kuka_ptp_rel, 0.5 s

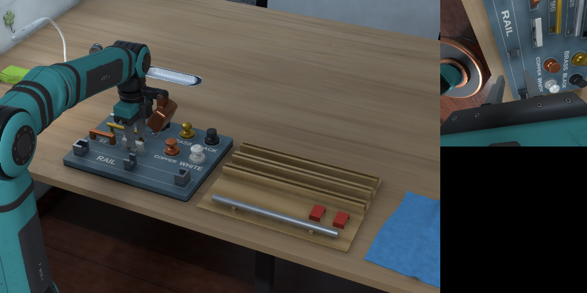R joints 2 -5 113 1 71 97, 593 -15 882, 0 1 -100, 99 -16 0, 39. Camera -801 -661 1935, 78 24 -58, 28 -96 -2

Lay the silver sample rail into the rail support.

PTP_REL {A1 12.95, A2 -0.23, A3 0.28, A4 0.03, A5 -0.02, A6 -12.96}
